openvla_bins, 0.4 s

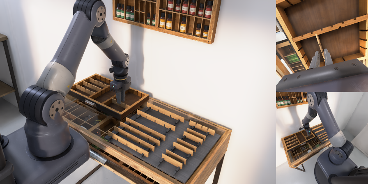R -88 42 1368, -2 86 51, 60 -39 69, 17. Base. Camera 780, 3 -86 -51

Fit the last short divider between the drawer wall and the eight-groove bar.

158 123 109 128 128 128 40 128 128 128
